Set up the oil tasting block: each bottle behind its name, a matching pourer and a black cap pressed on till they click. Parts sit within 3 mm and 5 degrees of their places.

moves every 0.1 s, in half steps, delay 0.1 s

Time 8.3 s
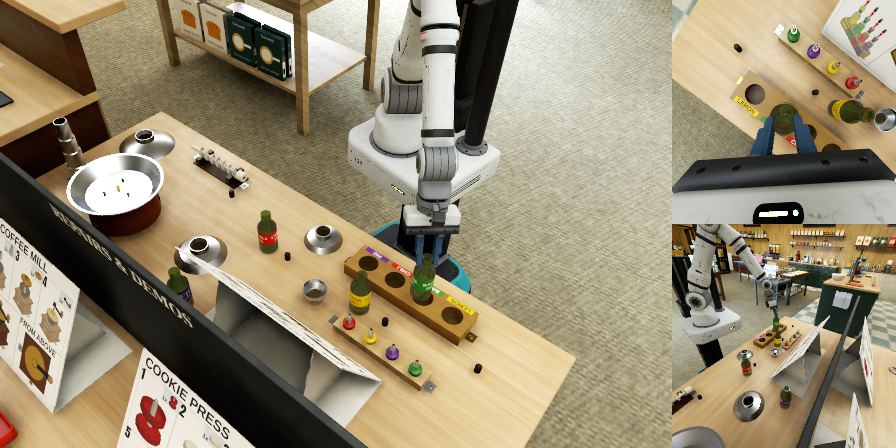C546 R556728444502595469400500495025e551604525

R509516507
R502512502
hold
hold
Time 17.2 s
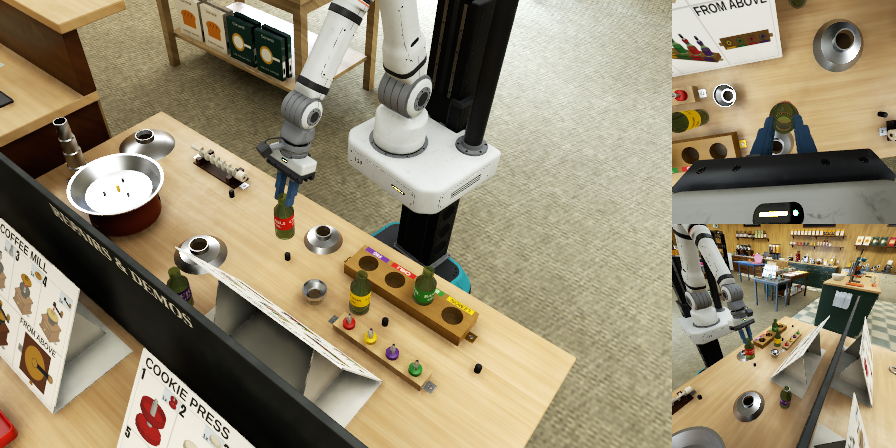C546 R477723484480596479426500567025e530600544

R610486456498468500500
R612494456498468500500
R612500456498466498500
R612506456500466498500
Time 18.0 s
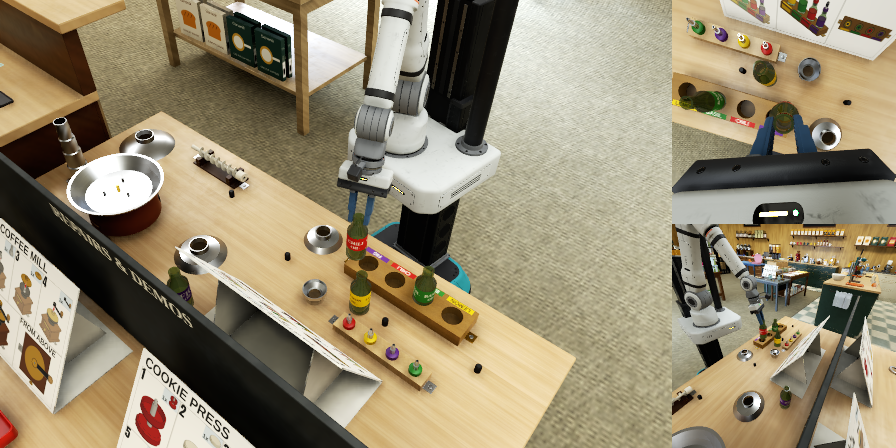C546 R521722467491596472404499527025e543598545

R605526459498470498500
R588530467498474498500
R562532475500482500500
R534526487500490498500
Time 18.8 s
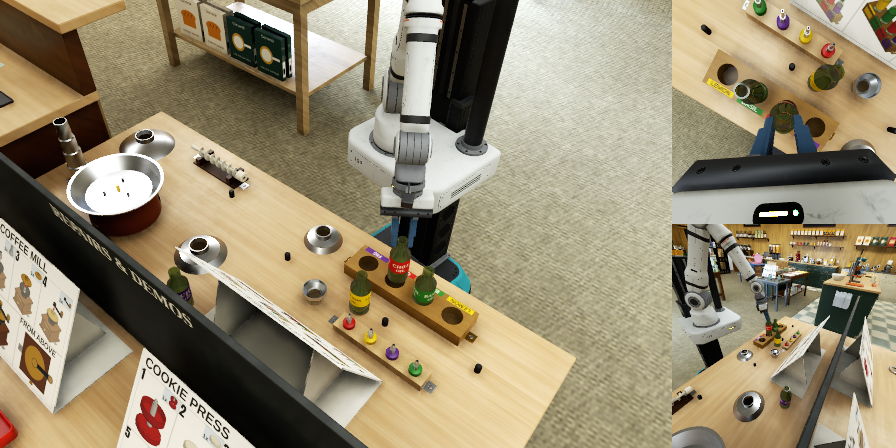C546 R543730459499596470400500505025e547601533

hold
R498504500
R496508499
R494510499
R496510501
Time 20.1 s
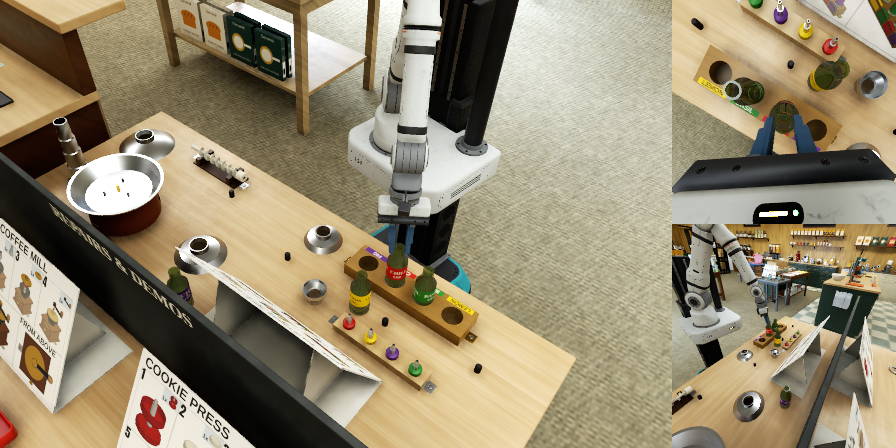C546 R542736458499596471400500505025e546603528

R500510500
R502512500
R502512500
R500512500
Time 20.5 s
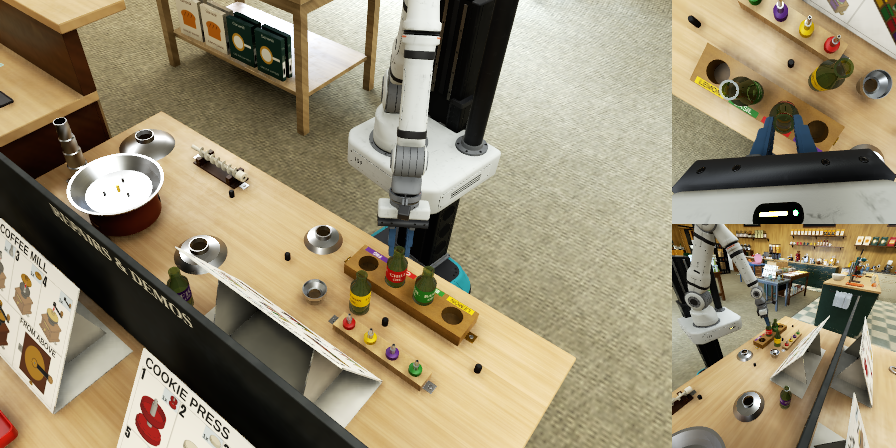C546 R543739458499596471400500506025e546604525

R500510500
R500510502
R500512502
R500498500
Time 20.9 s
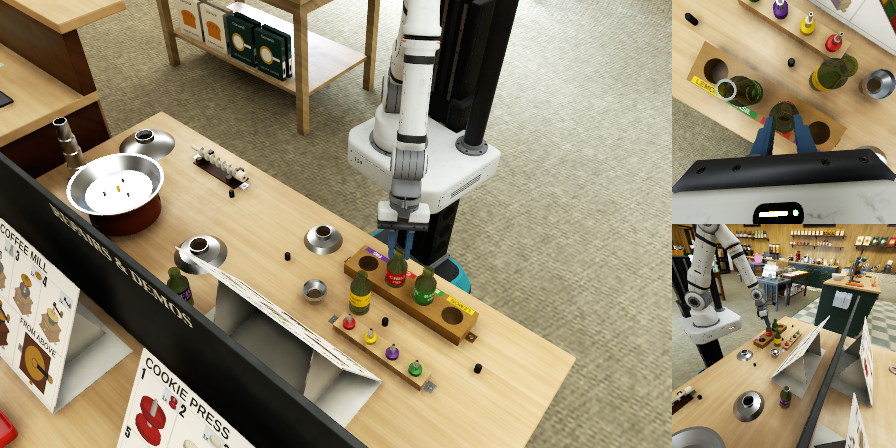C546 R543741458499595470400500505025e546605523

hold
hold
R500500502
hold
hold
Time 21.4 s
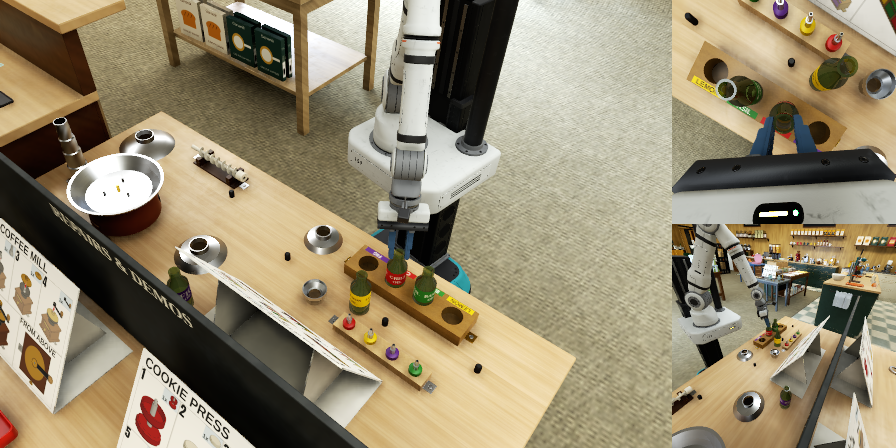C546 R543741458499596471400500505025e546605523

R500500500500500500510
R500500500500500500509
hold
hold
R500496500500500500512
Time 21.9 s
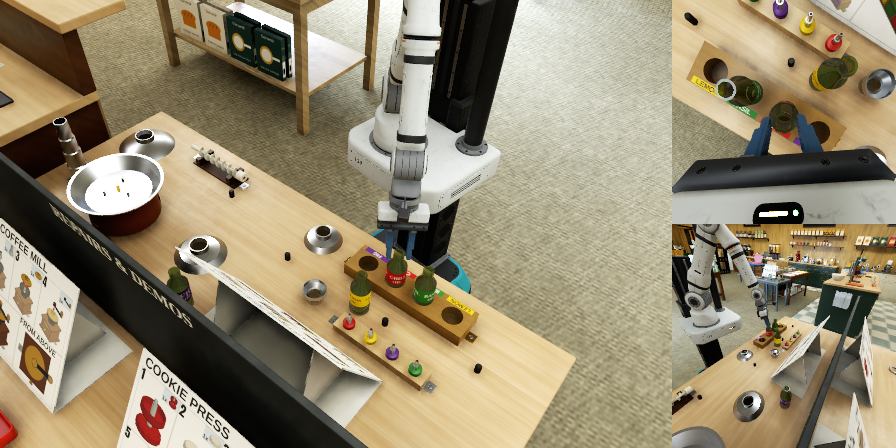C546 R542741458499596471400500506034e546605523

R500476502
R493454503
R471438508500504500500
R446436512500510500500
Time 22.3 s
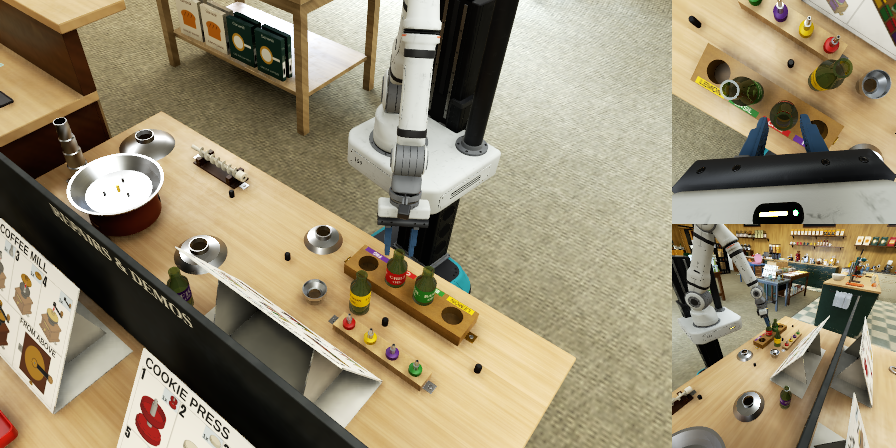C546 R542736459499596471400500505046e546603528

R417442516500514500500
R400450520500514500500
R388458518500512500500
R385464513500510500500
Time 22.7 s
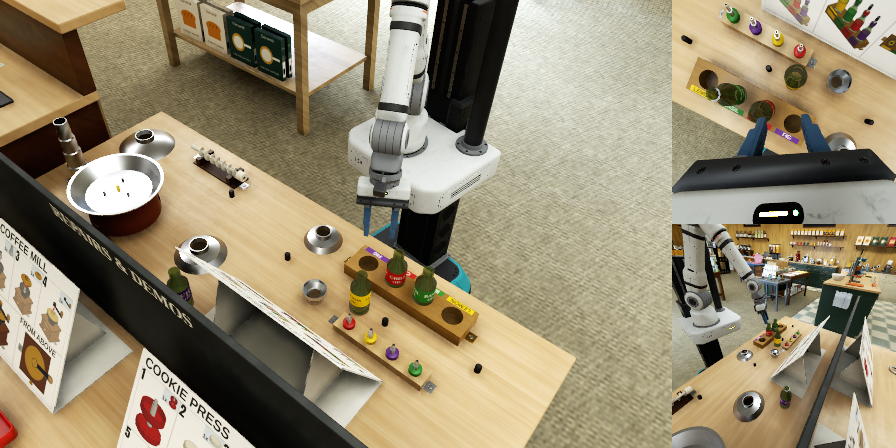C546 R527724462497595470401501513046e543600539

R381470509
R382474507500504502500
R380476502498502502500
R381478499498500502500
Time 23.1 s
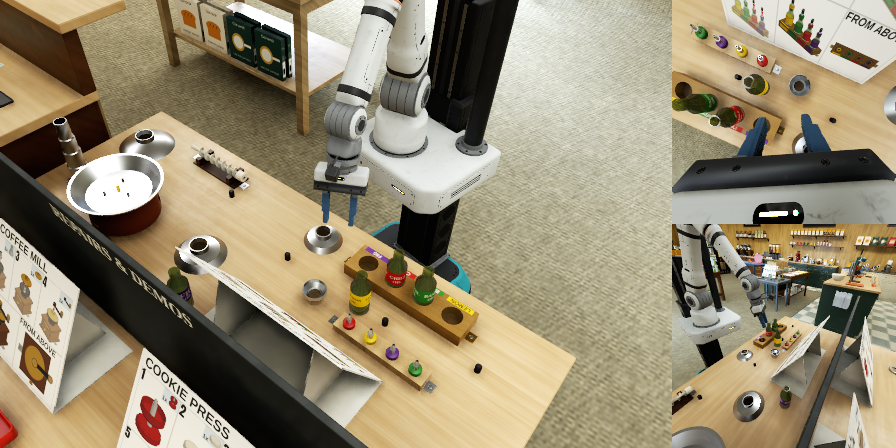C546 R504718464496595470402501518046e537599542

R380482494500498502500
R380484490500496500500
R381486486500494500500
R381490482498492502500
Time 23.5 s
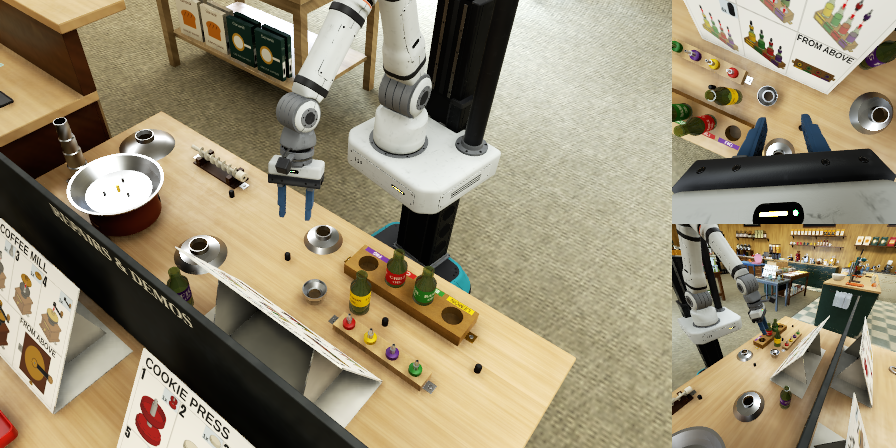C546 R480714463496595469401501517046e528602539

R382494478498490502500
R382498476498488502500
R382502474500486502500
R383506471500484502500
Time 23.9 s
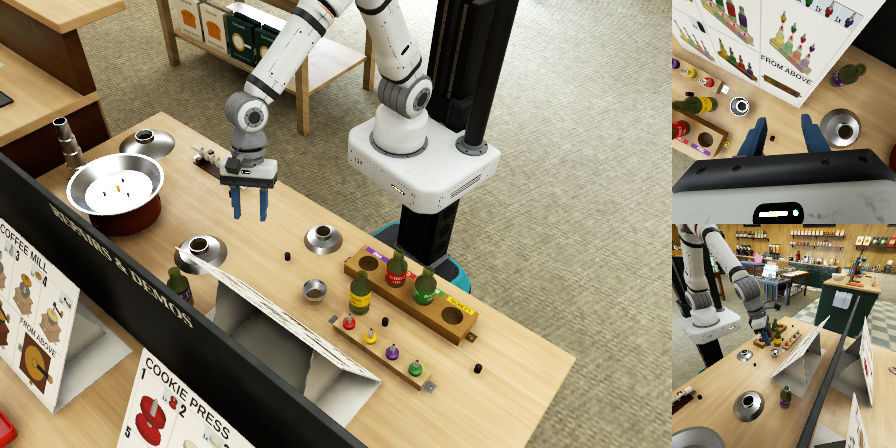C546 R456712459498595468400501510046e515608532

R386514465498484500500
R390522462498482500500
R399536461498482502500
R411546462498480502500
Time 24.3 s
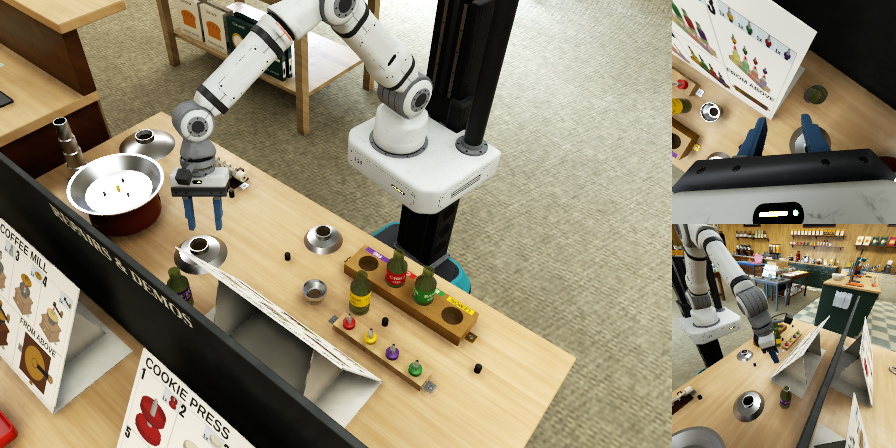C546 R433714452502595468400501498046e498620524

R432558470498480502500
R451564477498482502500
R472562484498486502500
R487552492498488502500
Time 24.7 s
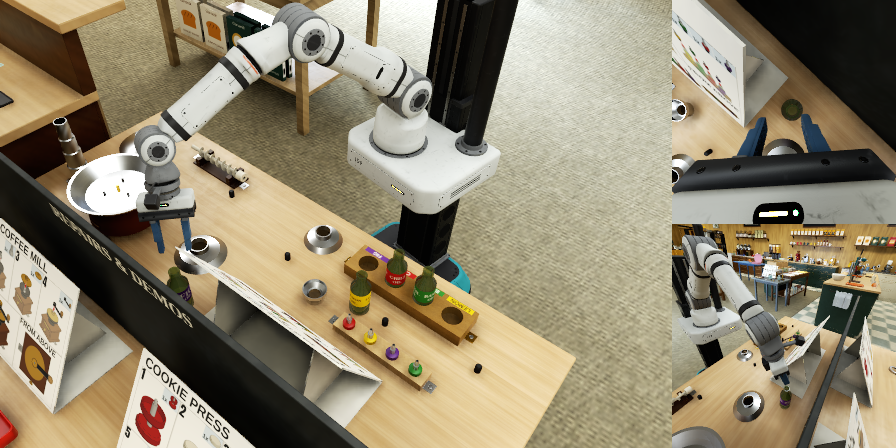C546 R419725445506594468401500484046e484637517

R496532497
R500510500500498500500
hold
hold
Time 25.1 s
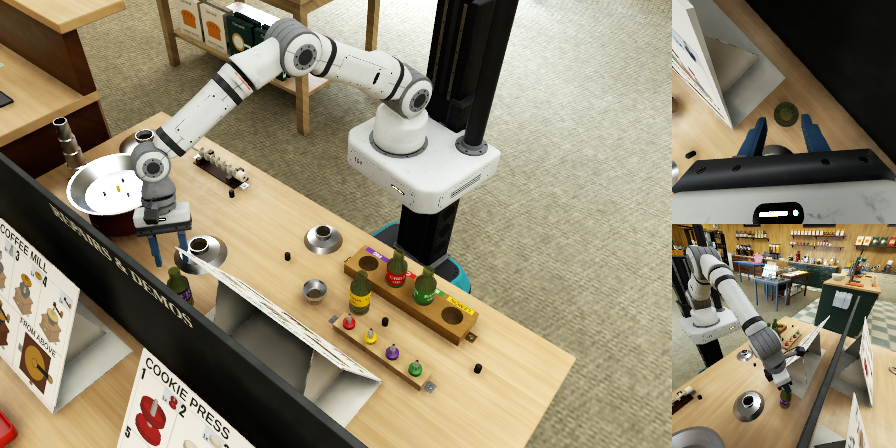C546 R417732444507594467402500479046e481642515

hold
R498514498
R499528496
R499538496
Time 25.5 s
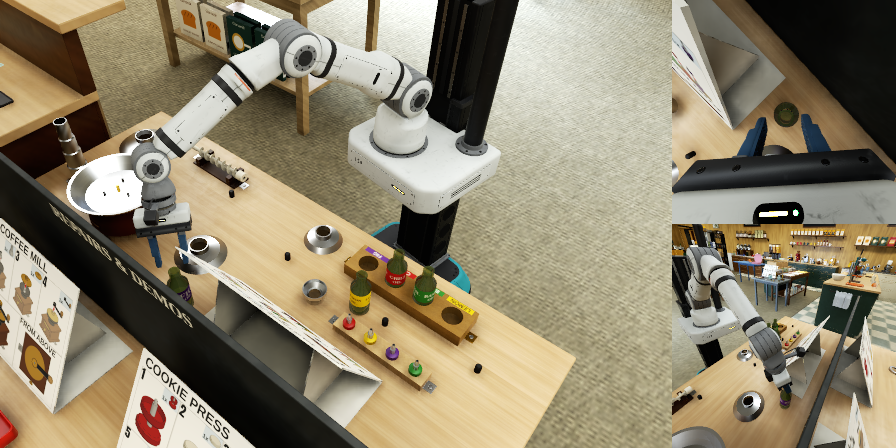C546 R417734444507594468402500479046e481642515

R500534498
R500532500
R500528500
R500518500
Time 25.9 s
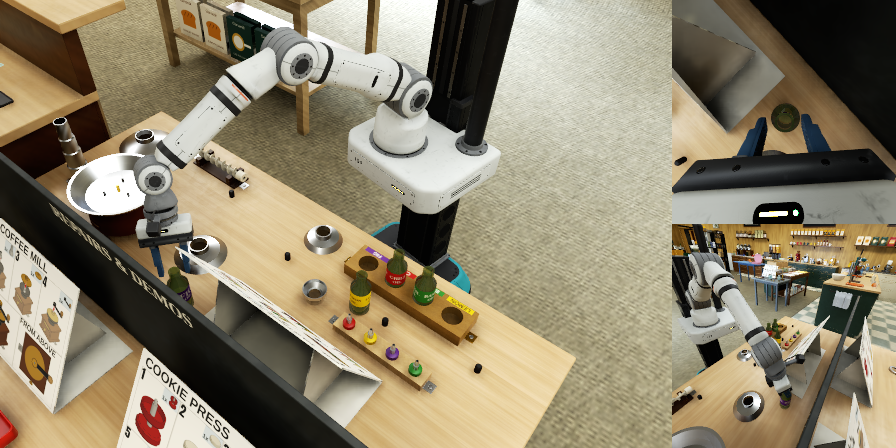C546 R416741443507594468402500479046e479646513

hold
hold
hold
R500498502500500500460
R500498502500500500460
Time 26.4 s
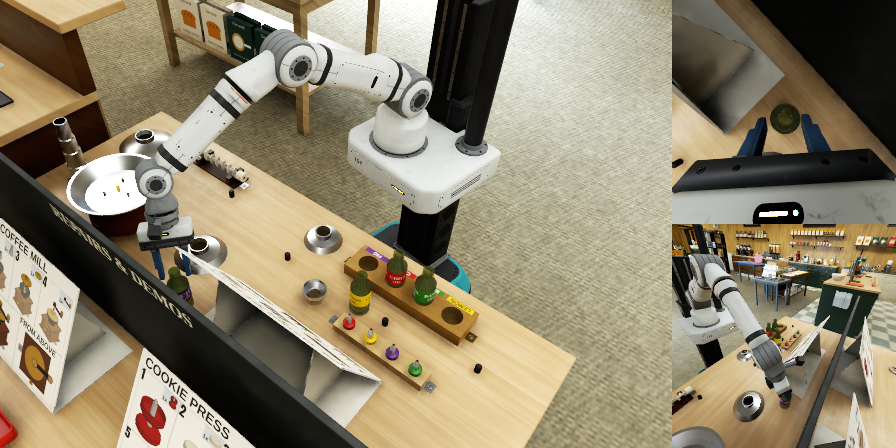C546 R416743443507594468402500479046e479647513

R500498500500500500460
R500500500500500500462
hold
hold
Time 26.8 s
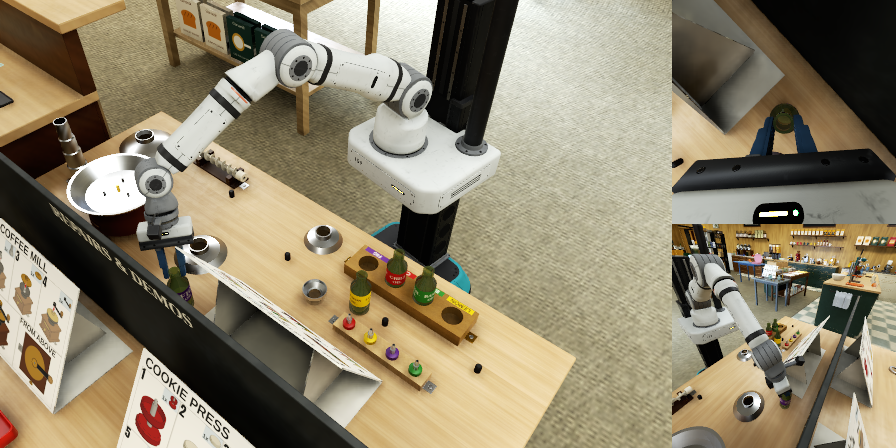C546 R416742444507594468402500479025e479647513

R500488500
R500468500
R503440505500504500500
R510420512500514500500
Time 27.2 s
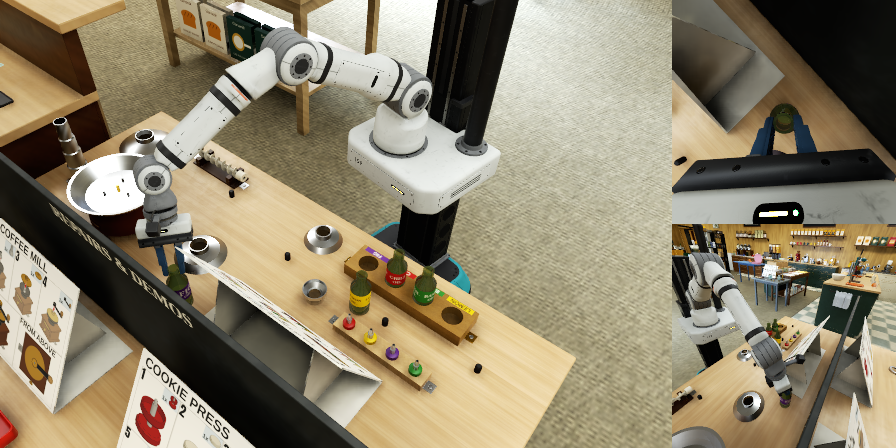C546 R416739444507594468402500479024e479646513

R522414526500522500500
R538418542500526502500
R554430557500526500500
R569442565500526500500
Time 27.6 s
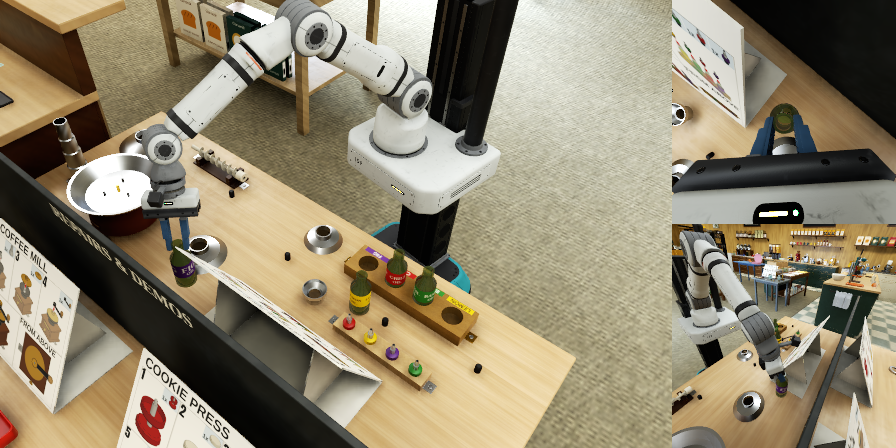C546 R422723450501594467400499494024e487632519

R579456566500524498500
R588468564500524500500
R594476560500524500500
R599482555502522500500
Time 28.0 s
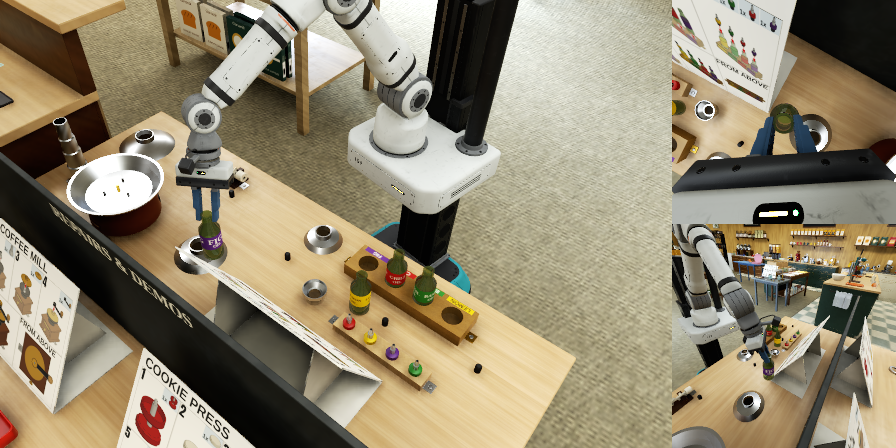C546 R438715463495594466401499511024e502615530

R600488549502520498500
R603492544500518498500
R605498540500516498500
R608500534500512500500
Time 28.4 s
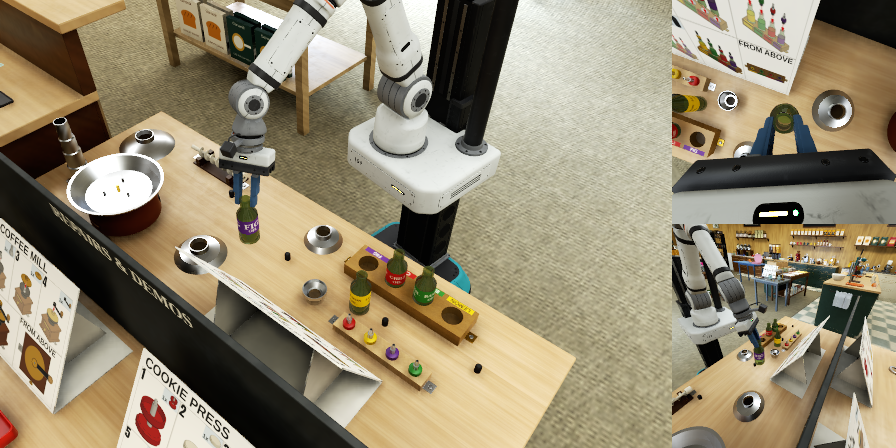C546 R458713473491594467403500525024e518604539

R609504526502510500500
R612506519500508500500
R613508513500506498500
R612512507500504498500
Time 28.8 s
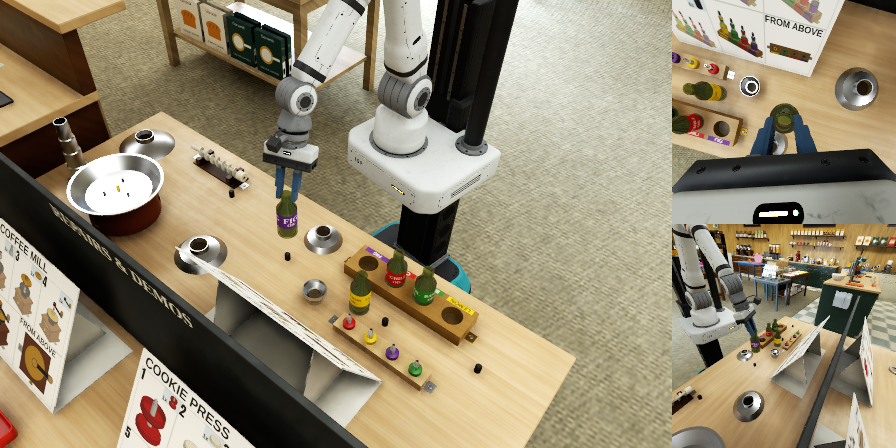C546 R480714478488594468405499532024e533599548

R611516500
R610520494500498500500
R609522488500494500500
R608526482500490500500
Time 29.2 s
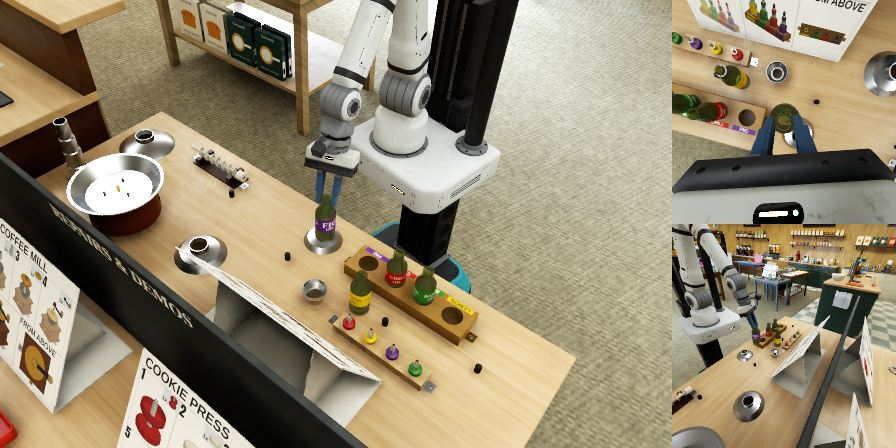C546 R503718478488594468406499533024e542597553

R605532475500488498500
R597540472500486498500
R577544473500488498500
R549544481500492500500
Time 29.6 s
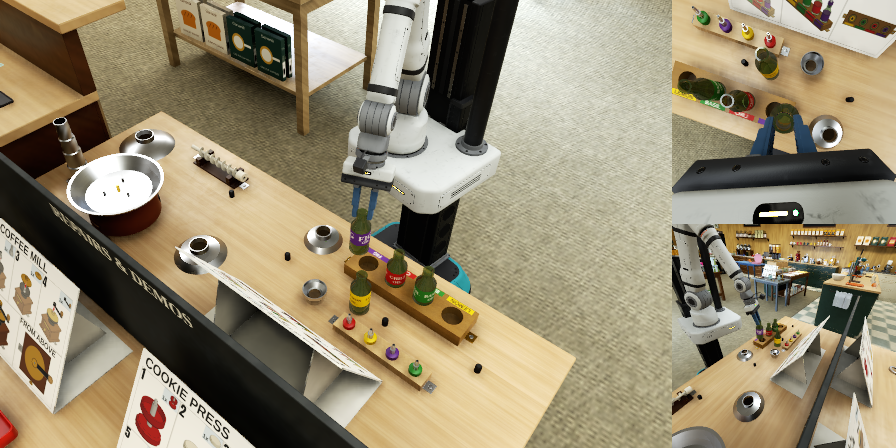C546 R523725473491594467403500525024e544598550

R524534489500496500500
hold
hold
hold
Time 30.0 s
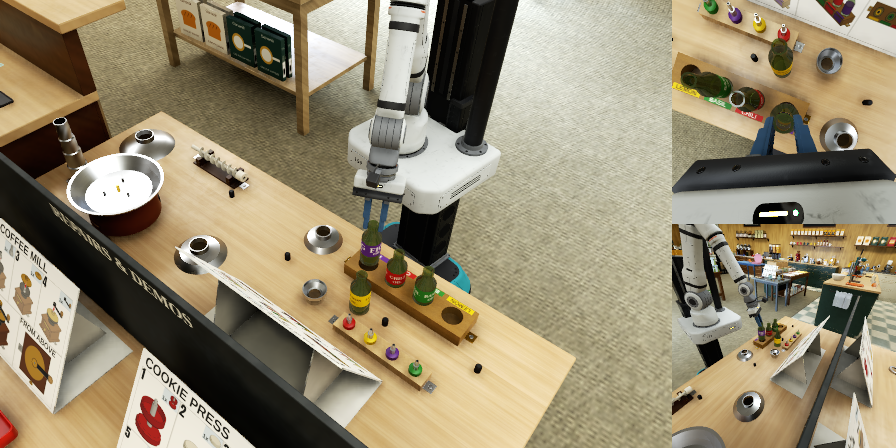C546 R528731471492594467403500523024e544599542

hold
hold
R498504498
R498508498
R498510498
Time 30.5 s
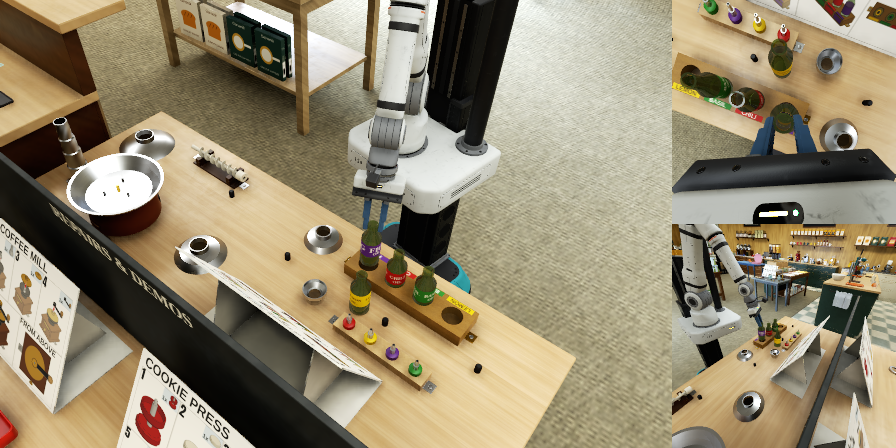C546 R527731471492594467403500523024e544599541

R500510500
R500510500
R500512500
R500512500
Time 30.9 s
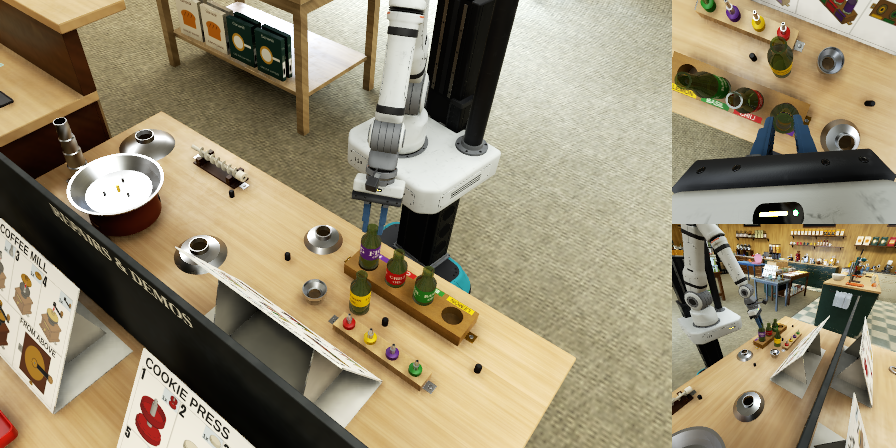C546 R527733471492594467403500523024e543600539

R500512502
R500510500
R500510500
R500510500
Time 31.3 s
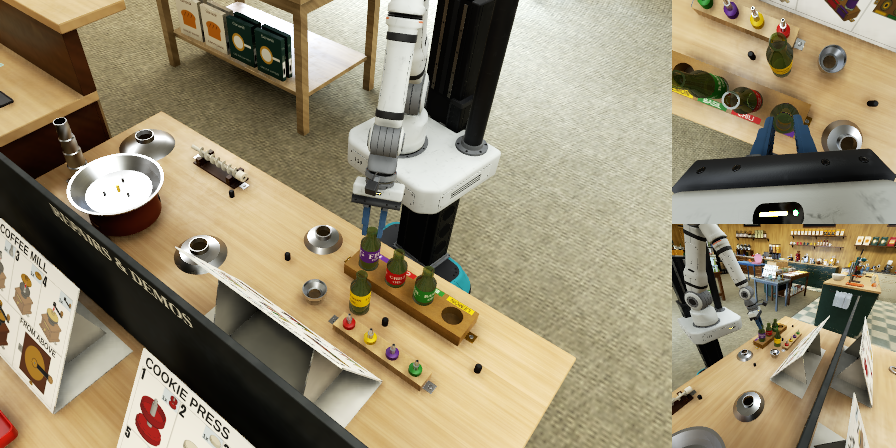C546 R527736470492594467403500523024e542601536

R500512502
R500512502
R500512500
R502510500
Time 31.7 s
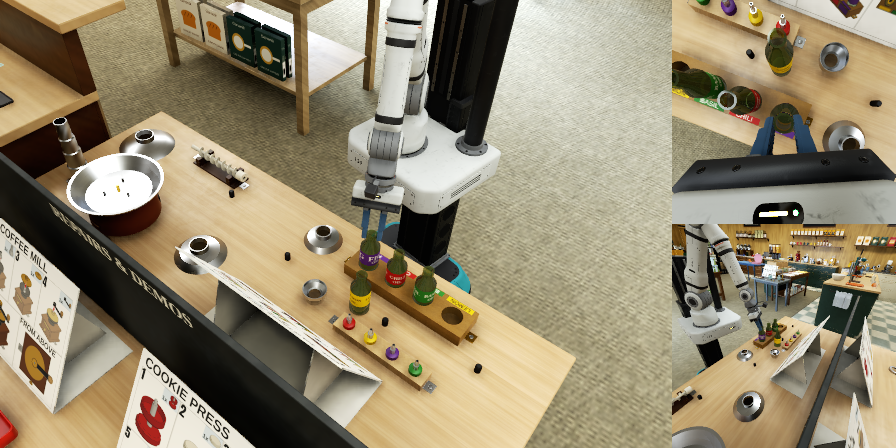C546 R527738471492594467403500523024e541602533

R502510500
R500512500
R500512500
R500510502
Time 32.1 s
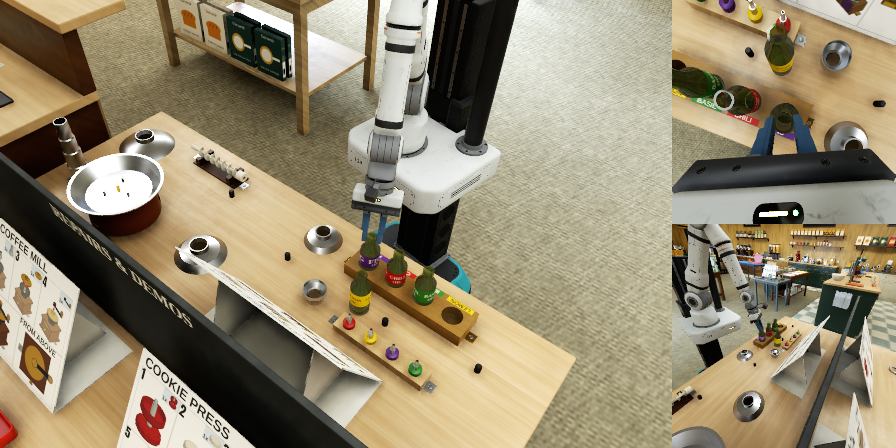C546 R527740470492594467403500523024e541603531

R500500500
hold
hold
hold
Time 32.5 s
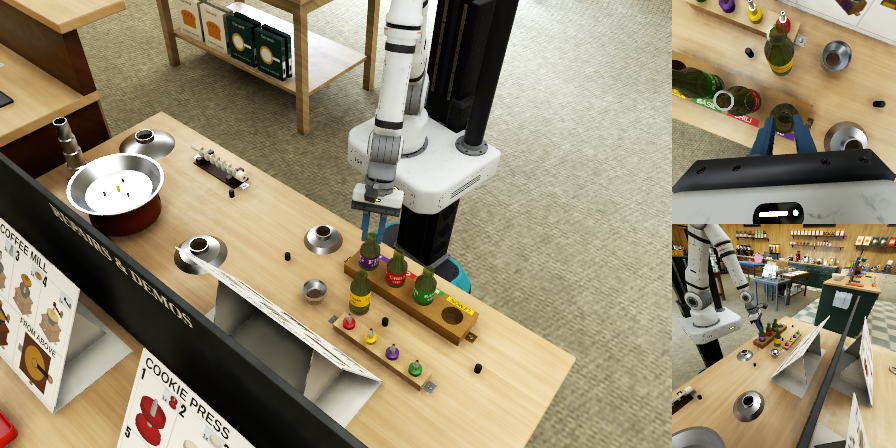C546 R527740470492594467403500523024e541603531

hold
hold
R500500502500500500510
R500500502500500500509
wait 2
R500488498500500500513
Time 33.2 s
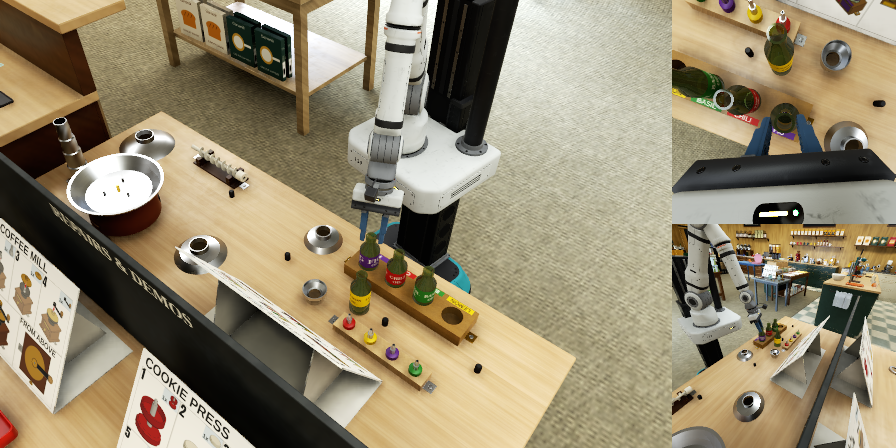C546 R527741471492594467403500523033e541603531

R500468498
R498450488
R492444471
R486452443502500498500
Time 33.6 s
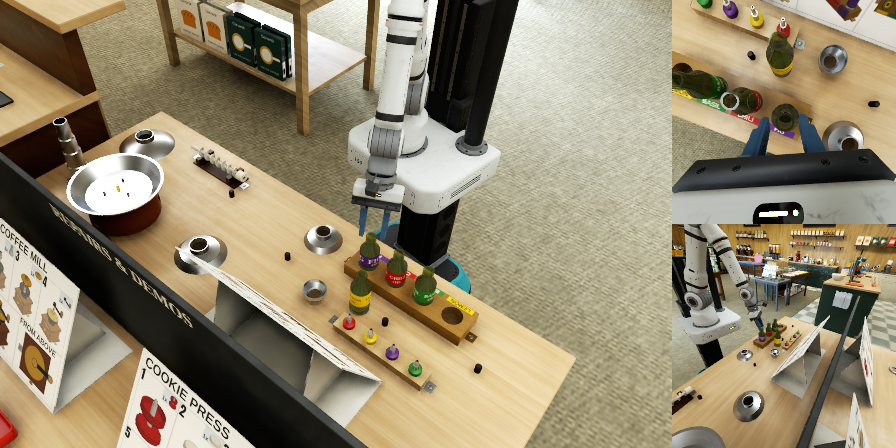C546 R527735470492594467403500523043e542601536

R480464418
R478484406
R478502404502500500500
R483516425
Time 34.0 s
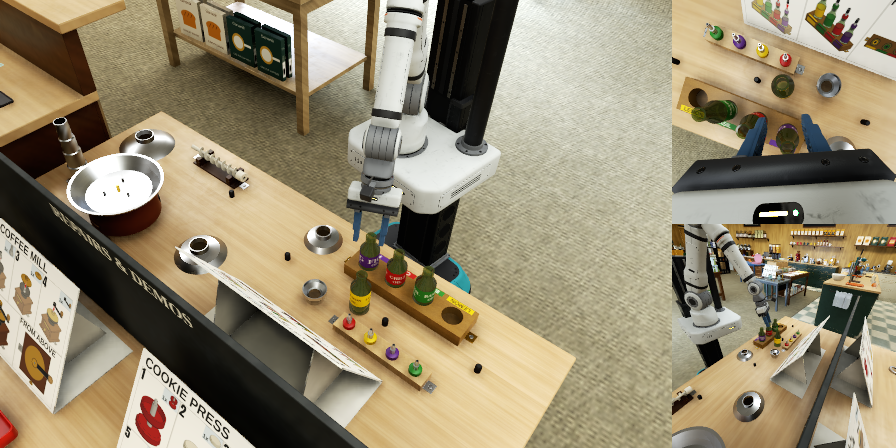C546 R524728456493594468403500523046e541602533

R489526452
R495524479
R499514494
R500504498
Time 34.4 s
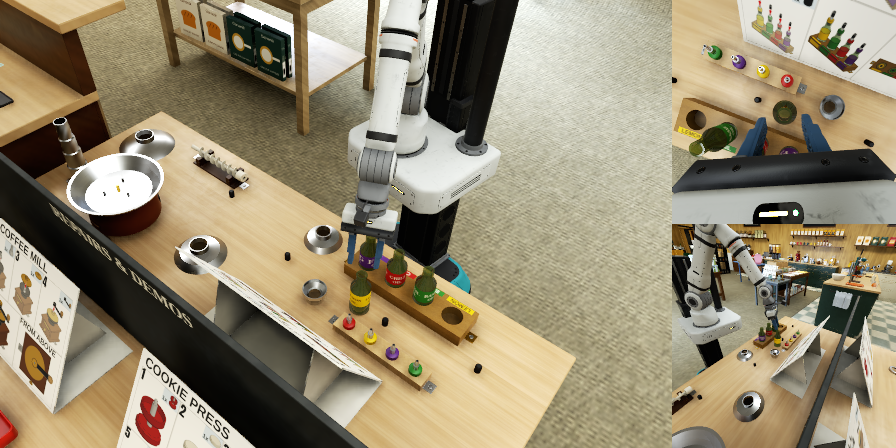C546 R521732444493595469403500523046e539606522

hold
hold
R500516498
R501530496500498500500
